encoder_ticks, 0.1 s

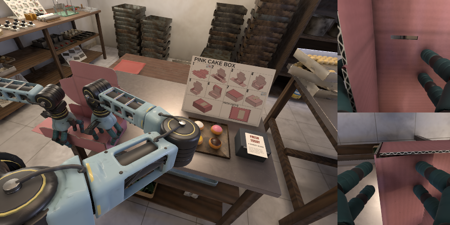R joints 78 41 -86 115 -99 87 165, 407 -102 922, 0 5 -100, 3 100 5, 54, tips 19 -35 131, 19 36 131, -19 36 131, -19 -35 131. L joints 73 33 -92 111 -109 84 80, 397 71 865, 3 0 -100, 100 1 3, 65, tips 19 42 130, 19 -39 131, -19 -40 131, -19 43 131. Torso joints 704. Base. Camera 44 -416 1447, 74 15 -66, 26 -96 8
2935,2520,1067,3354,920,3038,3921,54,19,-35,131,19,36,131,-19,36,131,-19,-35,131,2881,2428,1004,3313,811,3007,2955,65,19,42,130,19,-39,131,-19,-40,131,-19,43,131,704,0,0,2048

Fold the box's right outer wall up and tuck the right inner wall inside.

2939,2482,1054,3331,910,3058,3938,45,19,-30,131,19,31,131,-19,32,131,-19,-31,131,2876,2423,1001,3296,823,3007,2943,62,19,39,131,19,-39,131,-19,-39,131,-19,39,131,703,0,0,2048
